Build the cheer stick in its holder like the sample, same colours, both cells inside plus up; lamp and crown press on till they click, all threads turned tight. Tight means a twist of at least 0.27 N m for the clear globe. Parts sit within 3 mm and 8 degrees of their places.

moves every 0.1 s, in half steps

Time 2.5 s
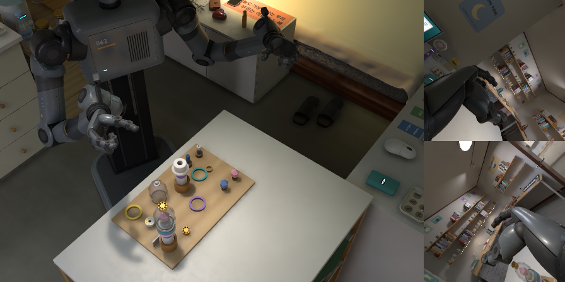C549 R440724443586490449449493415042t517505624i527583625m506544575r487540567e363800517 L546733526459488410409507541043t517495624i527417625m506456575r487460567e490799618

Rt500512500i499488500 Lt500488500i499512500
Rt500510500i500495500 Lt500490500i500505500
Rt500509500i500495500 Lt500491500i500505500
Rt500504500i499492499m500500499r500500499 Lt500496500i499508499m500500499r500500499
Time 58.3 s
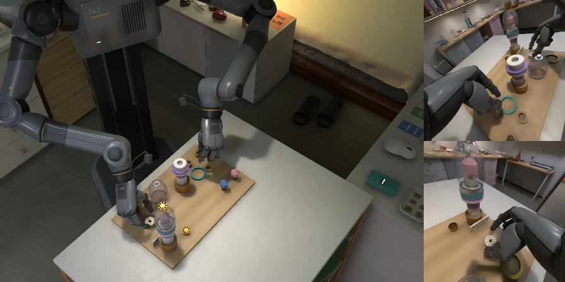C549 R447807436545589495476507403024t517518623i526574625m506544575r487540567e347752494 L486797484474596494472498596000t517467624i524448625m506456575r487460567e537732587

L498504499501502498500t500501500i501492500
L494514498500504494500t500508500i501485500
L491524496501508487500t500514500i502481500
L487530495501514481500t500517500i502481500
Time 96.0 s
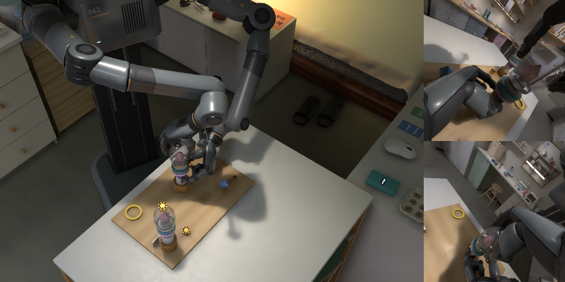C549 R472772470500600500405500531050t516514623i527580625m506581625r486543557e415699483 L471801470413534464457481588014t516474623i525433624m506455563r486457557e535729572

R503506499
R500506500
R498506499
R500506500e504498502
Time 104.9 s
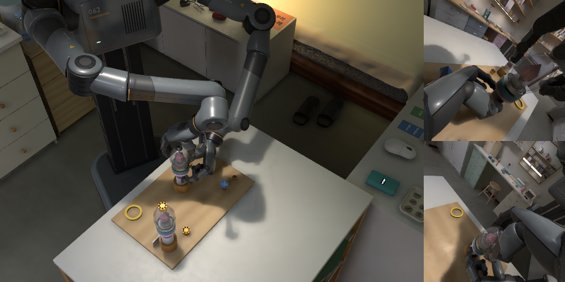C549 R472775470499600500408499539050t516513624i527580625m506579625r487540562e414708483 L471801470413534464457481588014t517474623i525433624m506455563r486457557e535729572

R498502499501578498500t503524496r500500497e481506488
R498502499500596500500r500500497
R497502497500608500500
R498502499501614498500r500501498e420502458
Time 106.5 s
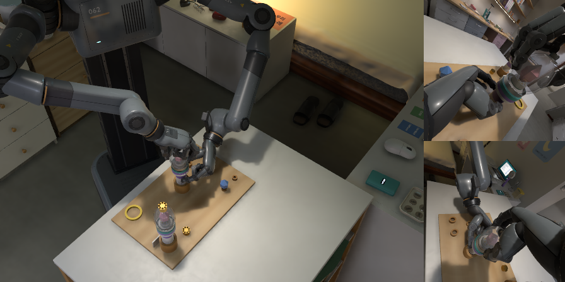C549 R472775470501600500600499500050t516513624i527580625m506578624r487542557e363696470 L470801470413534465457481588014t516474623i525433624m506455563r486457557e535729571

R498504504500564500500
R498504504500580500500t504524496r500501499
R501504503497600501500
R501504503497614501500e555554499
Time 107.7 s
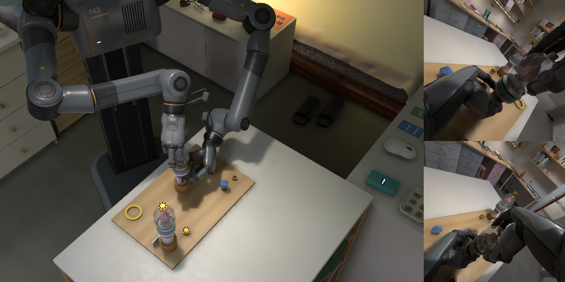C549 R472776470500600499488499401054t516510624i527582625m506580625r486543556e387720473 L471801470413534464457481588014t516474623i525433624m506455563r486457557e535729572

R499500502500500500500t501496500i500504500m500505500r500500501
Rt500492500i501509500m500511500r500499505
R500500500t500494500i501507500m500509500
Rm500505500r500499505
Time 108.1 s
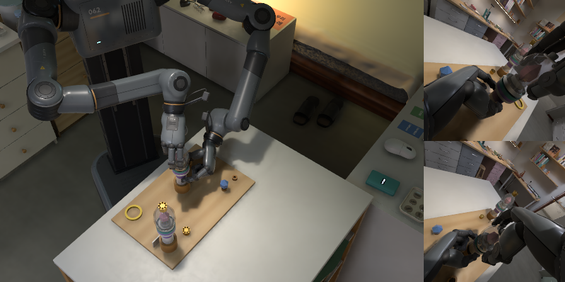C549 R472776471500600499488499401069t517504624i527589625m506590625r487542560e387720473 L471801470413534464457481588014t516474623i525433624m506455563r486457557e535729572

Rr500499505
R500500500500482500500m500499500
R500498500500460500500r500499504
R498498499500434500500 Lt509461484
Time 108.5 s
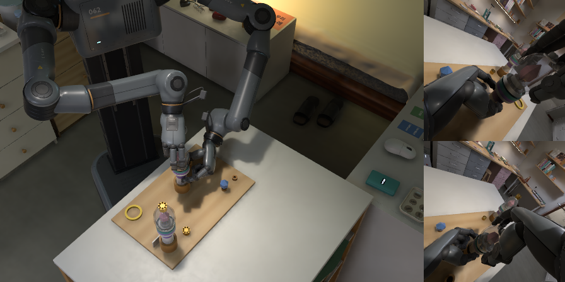C549 R472776471500600499502499400071t516503624i528590625m506590625r487541565e383718472 L471801470413534464457481588014t516474623i525433624m506455563r486457557e535729572

R498498499500412500500e424464486
R498500499500396500500t500501500
R498500499502390501500e417458496
R497502501502388501500
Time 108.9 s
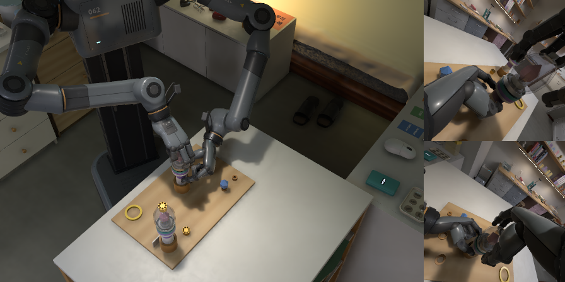C549 R472776471500600499560499420071t516503624i528590625m506590625r487541567e367711470 L471801470413534464457481588014t517475623i525433624m506455563r486457557e535729572

R498500499503388499500e450442501
R498498499503404499500
R501496498501426498500e504436500
R501498498501440498500
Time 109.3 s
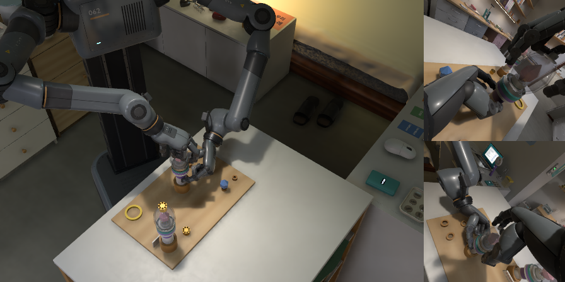C549 R471776471500600499599500487070t517503624i528590625m506590625r487541567e362698470 L471801470413534464457481588014t517475623i525433624m506455563r486457557e536730572

R500500496503442499500
R499500497502442501500
R501498498500444500500e527494498
R501500503500442500500
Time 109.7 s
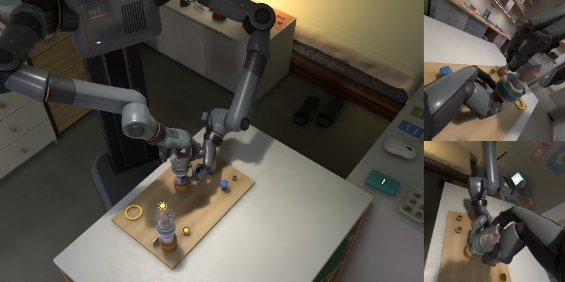C549 R472776470501600500596499529070t517503624i528590625m506590625r487541567e367692470 L471801470413534464457481588014t517475623i525433624m506455563r486457557e535730572

R501500503500440500500
R499500502502426501500
R498500499502406501500e563552500
R500500500500392500500
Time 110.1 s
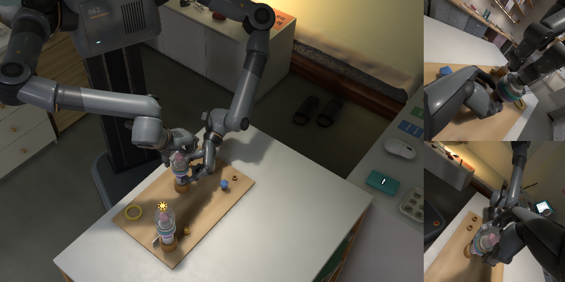C549 R471776470501600500573499568070t517504624i528590625m506590625r487541567e375702469 L471801470413534464457481588014t517475623i525433624m506455563r486457557e535730572

R503500499500386500500
R503500499499384502500e617520526
R502500501499384502500
R502500501497384501500e611502541
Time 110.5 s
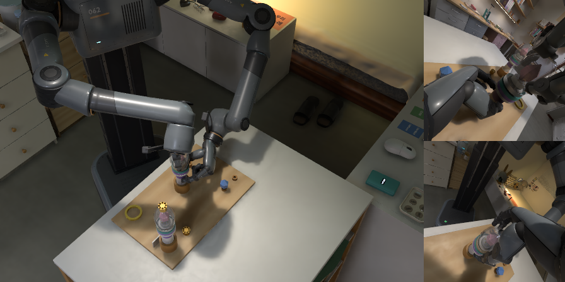C549 R472775470501600501488499599070t517504624i528590625m506590625r487541567e398708474 L471801470413534464457481588014t517475623i525433624m506455563r486457557e535729572

R500502500497384503500i500499500
R501498498497388503500t500505500i499495500m500495500
R501498498497396501500e551478529
R499500497496416500500i500495500m500495500e533470516
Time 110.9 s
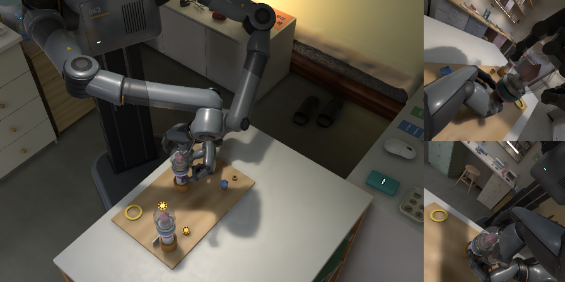C549 R472776471500600502419499559063t517507624i527586625m506586625r487541567e413707482 L471801470413534464457481588014t517475623i525433624m506455563r486457557e535729572

R499500497496436500500t500504500i500495500m500495500
R499500497497460501500t500504500i500495500m500495500
R501498498499484502500t500504500i500495500m500495500
Rt500504500i500495500m500495500
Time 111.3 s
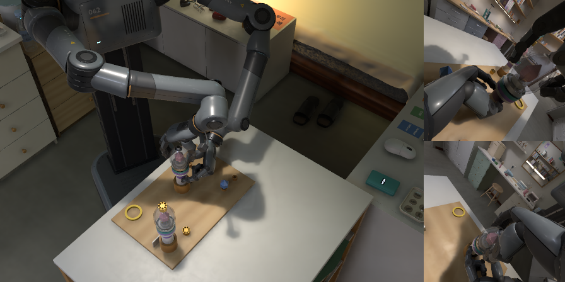C549 R472776470499600501405499531054t517510624i527581625m506581625r487541567e415704483 L471801470413534464457481588014t517475623i525433624m506455563r486457557e535730572

Rt501500500i500499500m500499500
Rt501510500i500496500m500496499r500500499
Rt501519498i499492499m500492498r500500497
Rt501525496i499489499m500489497e496514498
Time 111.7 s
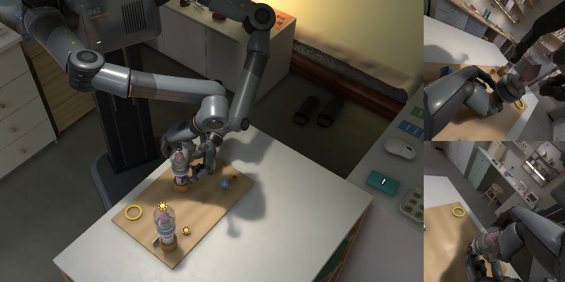C549 R472776470499600500405499531051t517512624i527580625m506580625r487541565e415704483 L471801470413534464457481588014t517475623i525433624m506455563r486457557e535730572

Rr500500497e493526497
R498502499500512500500t501525496i499486498m500487497r500500497
R498502499500532500500t501524496
R498502499500558500500t502524496m500486497r500500497e493500497
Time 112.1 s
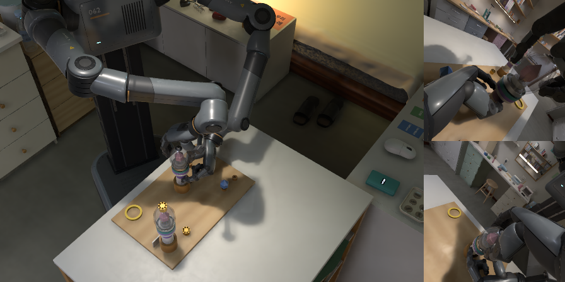C549 R472776470499600500411499546050t516513624i527580625m506580625r487541561e414708482 L471801470413534464457481588014t517475623i525433624m506455563r486457557e536730572

R500502500500582500500i499487498r500500497
R498502499500600500500
R496504498501610498500r500501497e435506463
R496504498501614498500
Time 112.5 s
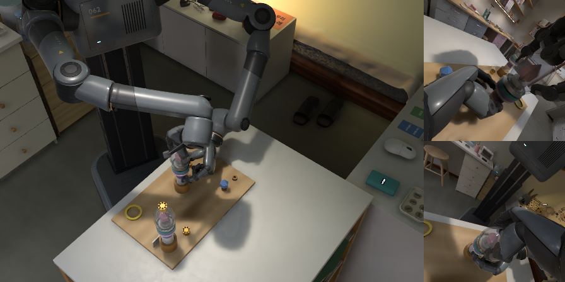C549 R472776470500600500466500594050t516513624i527579625m506580625r487541558e406709478 L471801470413534464457481588014t517474623i525433624m506455563r486457557e535729572

R498504499500616500500e396498459
R498504499500614500500t504525496m500487497r500501499
R498504499500616500500e384486472
R498504499501616498500
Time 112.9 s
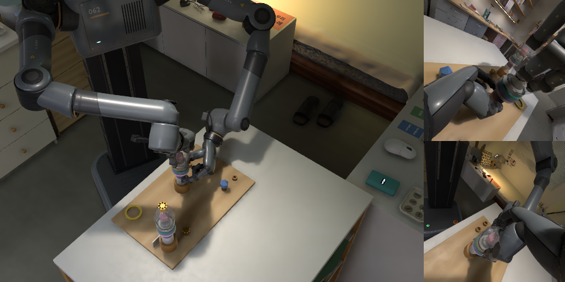C549 R472776470500600500548500588050t516513624i527579625m506579624r486542557e384708470 L471801470413534464457481588014t517474623i525433624m506455563r486457557e535729571

R496504500499614497500e398462491
R496504500498602499500
R497504501498582499500e452446502
R499504502499568497500
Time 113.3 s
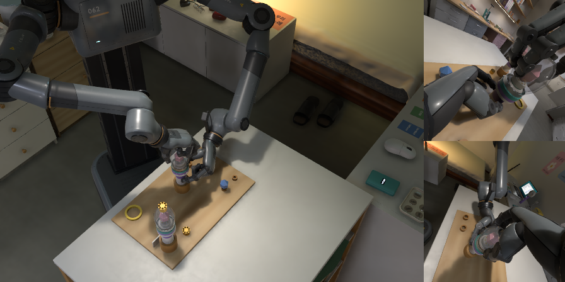C549 R472776470500600500593500537050t517513624i527579625m506579624r486543556e368698469 L471801470413534464457481588014t517474623i525433624m506455563r486457557e535729571

R497504501500562500500
R497504501500560500500e481486503
R497504503498558499500
R498504504498560499500
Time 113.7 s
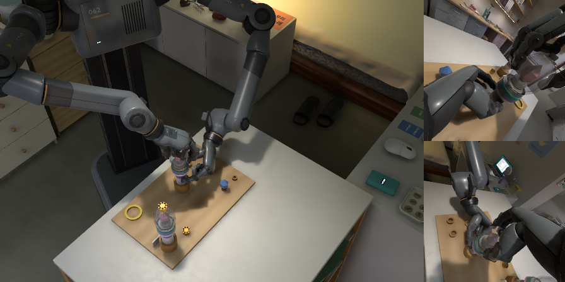C549 R472776470501600500600499493050t517513624i527579625m506579624r486543556e363695470 L470801470413534465457481588014t517474623i525433624m506455563r486457557e535730572

R498504504500562500500
R499504502500578500500
R501504503497598501500
R501504503497612501500e555556499
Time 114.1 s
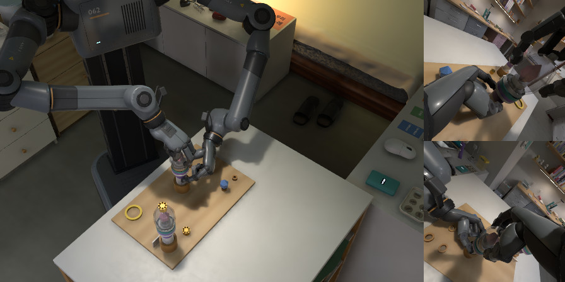C549 R472776470501600500583500444050t517513624i527579625m506579624r486543556e363707470 L471801470413534464457481588014t517474623i525433624m506455563r486457557e535730572

R501504503497616501500
R501502503497610501500e591538505
R501502503497600501500t502521497i499489499m500489498
R501502503499580502500t501509499i500495499m500495499
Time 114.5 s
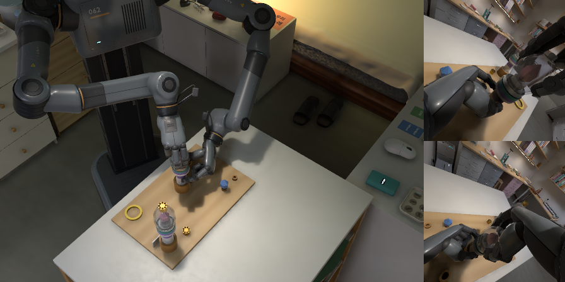C549 R472776470501600500509499400051t516513624i527580625m506580624r486543556e379716471 L471801470413534464457481588014t517475623i525433624m506455563r486457557e535729572

R499502502499560502500t500499500i500501500m500501500
R499502502499534502500t500499500i500501500e536508508
R499502502499512502500t500499500i500502500m500502500
Rt500498500i500502500m500502500
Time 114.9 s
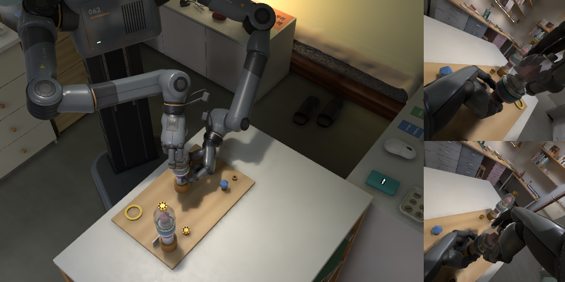C549 R472776470501600499488499401054t516511624i527581625m506582624r486543556e387718473 L471801470413534464457481588014t517475623i525433624m506455563r486457557e535729572

Rt500496500i500504500m500504500
Rt501492500i501509500m500509500r500499505
Rt501494500i501507500m500507500
Rr500499505
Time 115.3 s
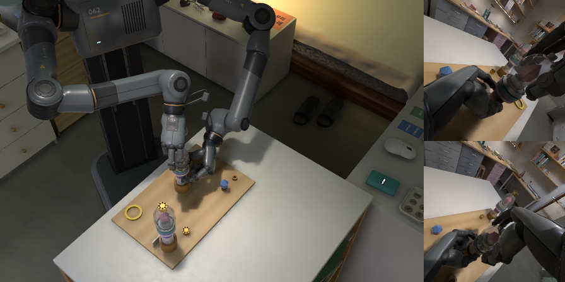C549 R472776470500600499488499401070t517504624i527590625m506590625r487541561e387719473 L471801470413534464457481588014t517475623i525433624m506455563r486457557e535730572

Rt500499500r500499505
R500498500500482500500r500499505
R500498500500460500500
R498498499500434500500
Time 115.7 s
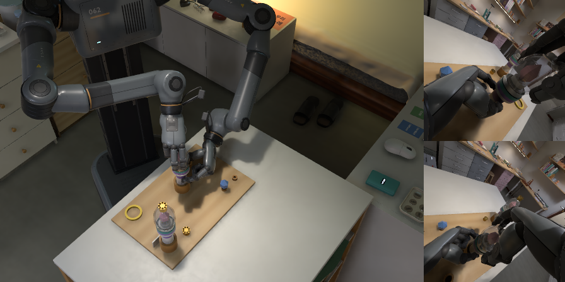C549 R472776471500600499508499400071t517503624i528590625m506590624r487540566e384717472 L471801470413534464457481588014t517475623i525433624m506455563r486457557e535730572

R498500499500412500500r500500501e425466487
R498500499500396500500
R498498499503390499500
R498500499503386499500e424454501
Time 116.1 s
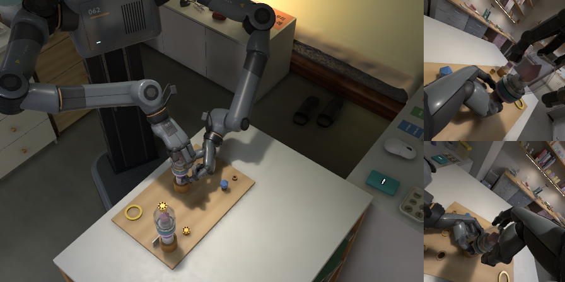C549 R472776471500600500567500426071t517503624i528590625m506590624r487540567e367710470 L471801470413534464457481588014t517475623i525433624m506455563r486457557e535730572

R498500499501384498500
R498498499501404498500
R501498498501426498500e504436500
R501498498503442499500e526430500
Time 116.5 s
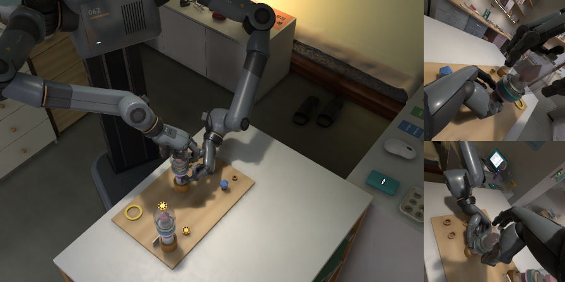C549 R471777471501600500600499494071t517503624i528590625m506590624r487540567e362698470 L471801470413534464457481588014t517475623i525433624m506455563r486457557e536730572

R500498496502446501500
R500498496500444500500
R500500500500444500500
R502498501500444500500e515534495
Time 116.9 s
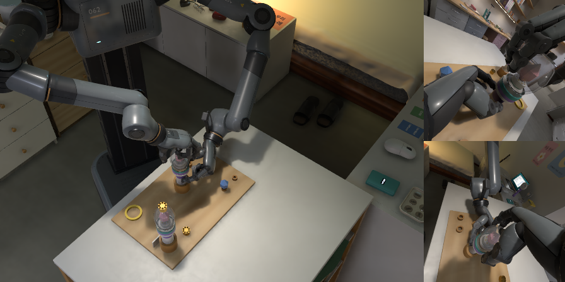C549 R472776470501600500594499533071t517503624i528590625m506590624r487540567e368691470 L471801470413534464457481588014t517475623i525433624m506455563r486457557e535729572

R499500502500442500500
R499500502502428501500
R500500500501408503500e561550499
R503500499500394500500
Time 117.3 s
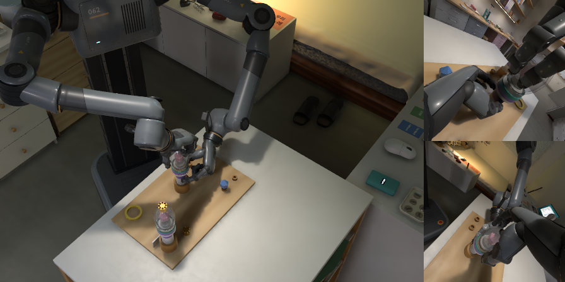C549 R471776470501600500560499580071t517503624i528590625m506590624r487540567e375702469 L471801470413534464457481588014t517475623i525433624m506455563r486457557e535730572

R503500499500386500500
R502500501499384502500e618524524
R500500500499384502500
R500500500499384502500e608504542
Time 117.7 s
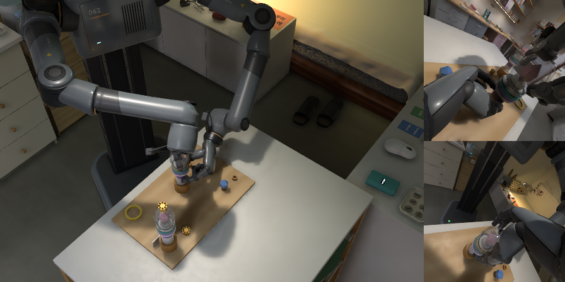C549 R472776470501600502480499598071t517503624i528590625m506590624r487540567e397708474 L471801470413534464457481588014t517475623i525433624m506455563r486457557e536730572

R500500500497382501500
R501500498495388502500t500504500i499494500m500495500e575492539
R501500498497396503500
R501498498497412501500t500504500i499494500m500495500e537474520
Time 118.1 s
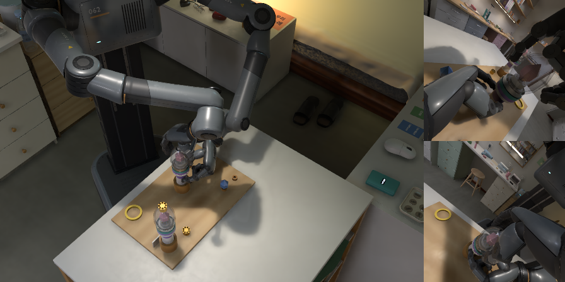C549 R472776471500600502416499554063t517506624i527585625m506586624r487540567e413707482 L471801470413534464457481588014t517475623i525433624m506455563r486457557e535729572

R501498498497434501500t500504500i499494500m500495500
R499498497497458501500t500504500m500495500
R501500498497480501500t500504500i500495500m500495500
Rt500504500i500495500m500495500
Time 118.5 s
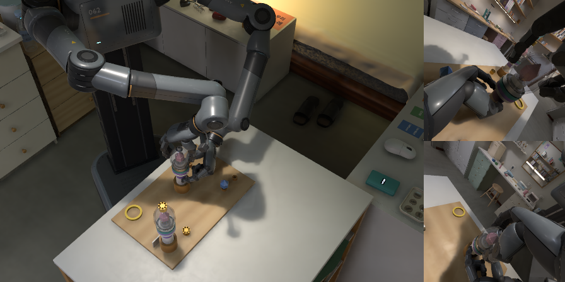C549 R472776470499600501405499531055t517510624i527581625m506581625r487540567e415704483 L471801470413534464457481588014t517475623i525433624m506455563r486457557e536730572

Rt500499500i500500501m500495500
Ri500501500m500495500
Rt500505500i500497500m500499500
Rt501515499i499492499m500495499r500500498e496514498
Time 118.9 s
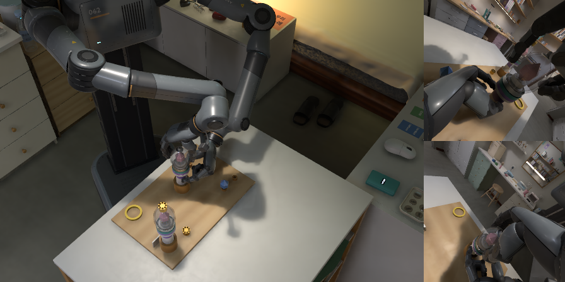C549 R472776470499600500405499530053t517510624i527580625m506578625r487540567e415704483 L471801470413534464457481588014t517475623i525433624m506455563r486457557e536730572

Rt501524497i499489499m500491498r500500497e493526497
R498502499501510498500t502525496i499488498m500489497
R497502501500530500500t502525496i499486498m500487497r500500497e498498499
R500502500500554500500i499485498r500500497
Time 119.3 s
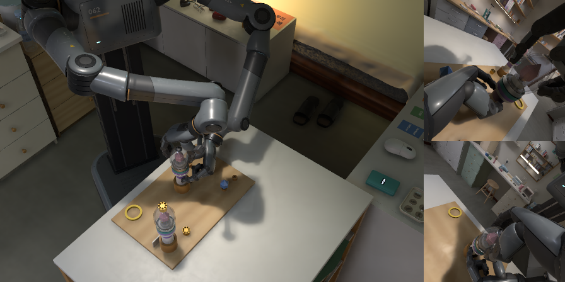C549 R472776470500600500408499540050t516512624i526579625m506578625r487540563e414707483 L471801470413534464457481588014t517475623i525433624m506455563r486457557e535729572

R500502500500578500500e484500491
R498504499500596500500i499486498r500500497
R497504497500608500500e444500468
R497502497501608498500
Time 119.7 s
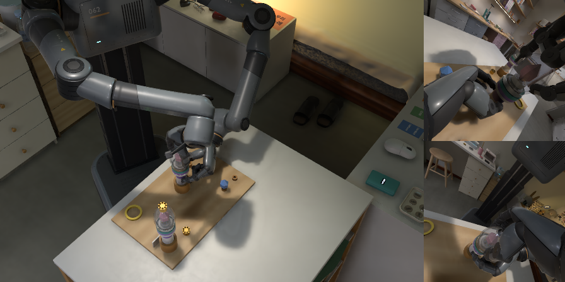C549 R472776470500600500462500592050t516512624i526579625m506578625r487540560e408707479 L471801470413534464457481588014t517474623i525433624m506455563r486457557e535729571

R496504498501602498500t504525496r500501497
R498504499500590500500
R498502499500576500500
R498504499501566498500
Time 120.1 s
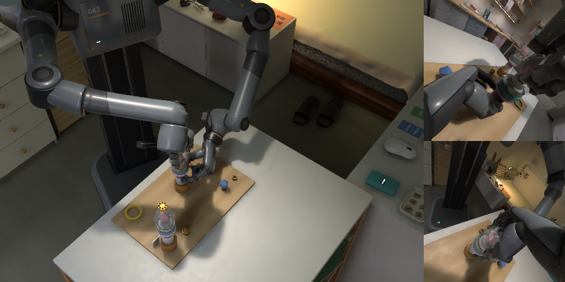C549 R472776470500600500518500598050t516512624i526579625m506578625r487541557e391707472 L470801470413534465457481588014t517474623i525433624m506455563r486457557e535729571

R498504499501560498500r500502499
R497504501500558500500
R497504501500558500500e445482492
R497504501501558498500
